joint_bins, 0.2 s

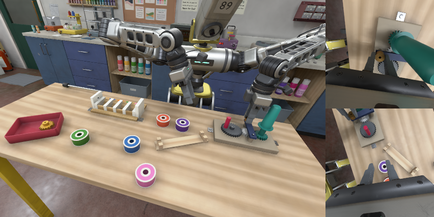R joints 124 41 -104 110 -59 64 -11, 406 -61 143, 11 43 -90, 97 -24 0, 34. L joints -45 138 52 116 118 -73 -43, 383 183 66, 0 0 -100, 98 -19 0, 25. Torso joints 241. Base. Camera 890 -120 411, -83 -7 -56, -12 99 5

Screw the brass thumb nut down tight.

128 128 128 128 128 128 128 79 121 124 137 129 123 122 56 0 128 128 128 128
